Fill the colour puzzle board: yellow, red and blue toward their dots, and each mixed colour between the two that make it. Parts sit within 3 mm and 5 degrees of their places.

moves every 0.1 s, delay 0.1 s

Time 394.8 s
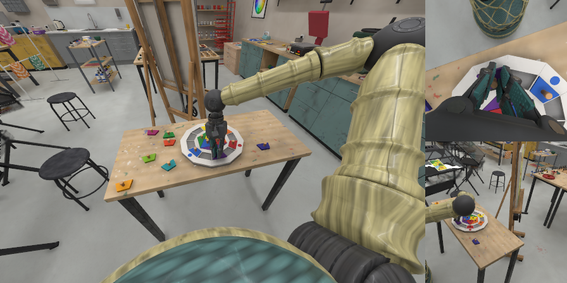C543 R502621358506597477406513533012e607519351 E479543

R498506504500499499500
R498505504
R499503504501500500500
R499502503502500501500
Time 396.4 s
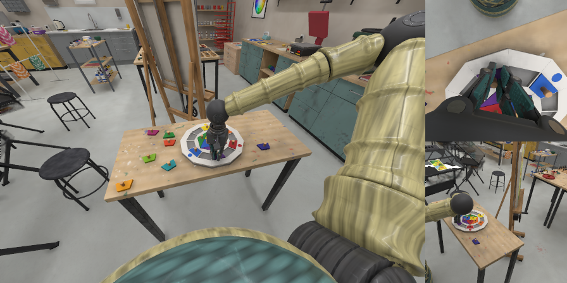C543 R501626359501600501406500533012e608516349 E479543

hold
R499500500
R499497500
R500491500
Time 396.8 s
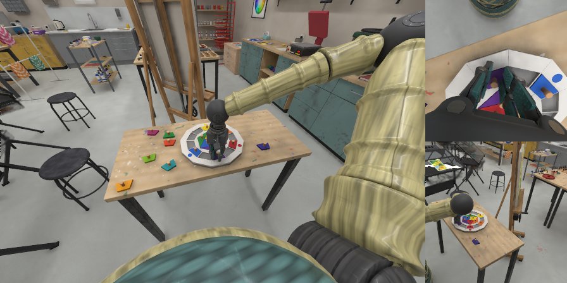C543 R501626359501600500406501533024e608516349 E479543

R499487501
R497486502
R491486505500499500512e495496500
R485486509500497500500e488495504
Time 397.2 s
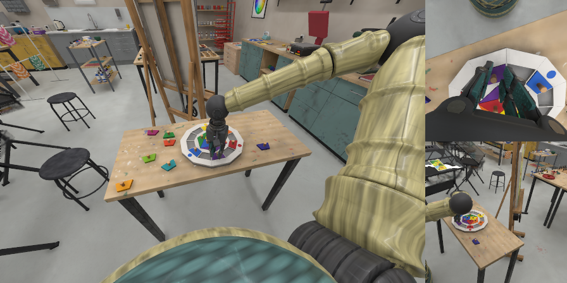C543 R501622360501600501406501533024e609514347 E479543

R477490514500496500500e478494510
R469495519500495500500e468495515
R462499523500493500500e461497518
R457501527501492500500e457499520
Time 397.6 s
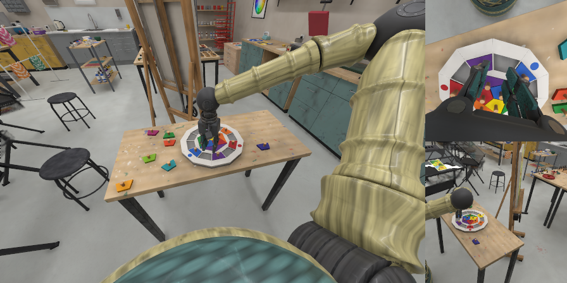C543 R491617366501600500404501527036e599512351 E479543

R454500529501492500500e455502521
R453500529500492501500
R453500530500492501500
R453500530501492501500
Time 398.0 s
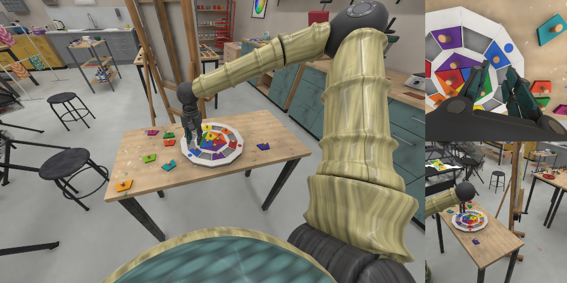C543 R471617378501600500401501515036e580512360 E479543

R453502530501492501500e457512515
R453504529500492501500e458517516
R457508528500492501500e459517514
R460509526501493501500e462516511
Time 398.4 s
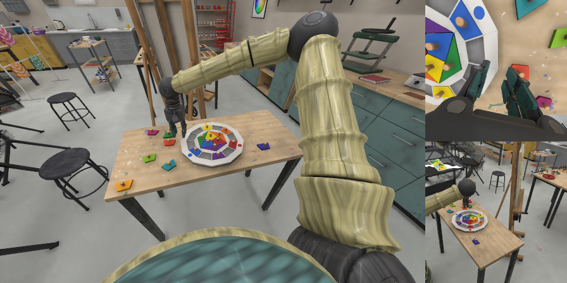C543 R450618392501600500400501503036e559517367 E479543

R467510521501494501500e468515508
R475510516501495501500e475512506
R483508511e484510505
R491505507501499501500
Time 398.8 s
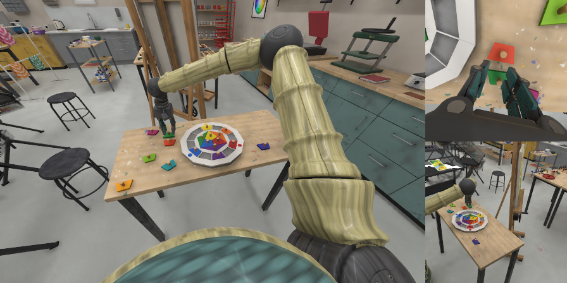C543 R435622401500600500400500493036e544524371 E479543

R496503503
R499501501
hold
hold
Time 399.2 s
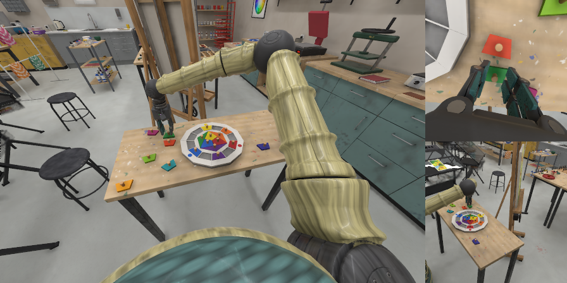C543 R433624403500600500400500492036e541526372 E479543

R500507500
R499514500
R499515500
R500510500
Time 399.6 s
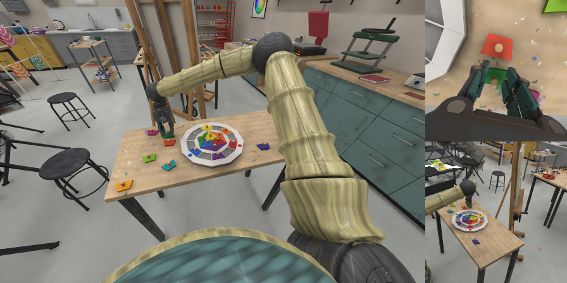C543 R432628403500600500400500492036e541527373 E479543

R500504499
R500501499
hold
R500500500500500500464
hold
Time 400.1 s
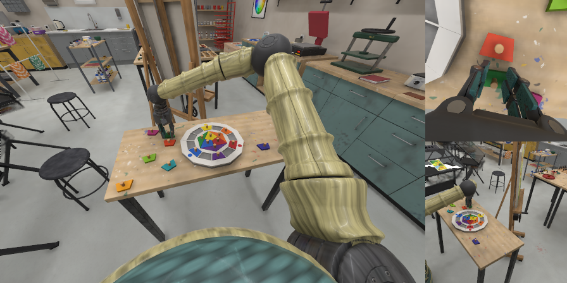C543 R433630403500600500400500492036e540528373 E479543

hold
hold
hold
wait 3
R500492500500501500500
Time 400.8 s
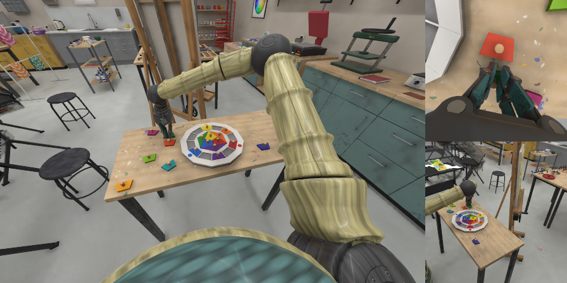C543 R432630403499600500400500492012e540528373 E479543

R501484499500503500500
R503479498500507500500
R505478498500512500500e506487494
R507477498499517500500e508486493
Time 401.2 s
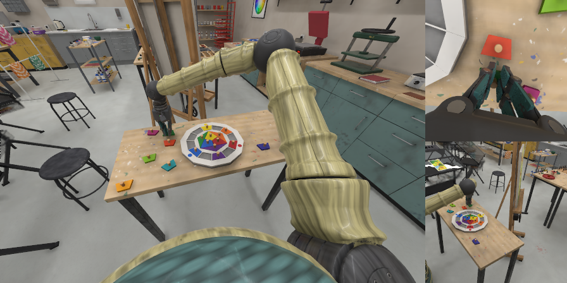C543 R433625403499600501400499498012e541524372 E479543

R509477498499521500500e508484492
R511483497499525500500e508484492
R512490497499528500500e508486493
R513496498498529500500e508488494
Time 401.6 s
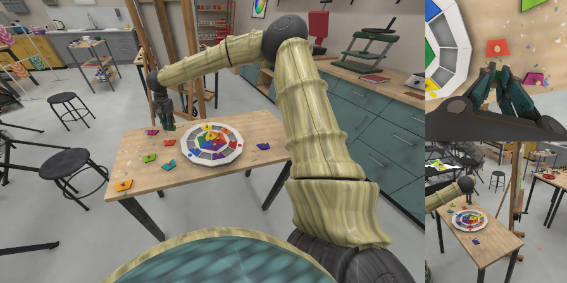C543 R437615402499600500404499530012e546517368 E479543

R513499498497530501500e509489494
R514500498497530501500e511491494
R515499499498529501500e513491494
R515499500498529502500
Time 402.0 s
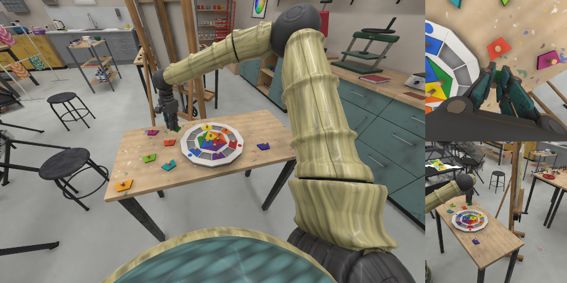C543 R443614401498600497428500569012e550512365 E479543

R515499499497529503500
R516499499497529504500
R517498500498530504500
R517499499499530505500e520488490
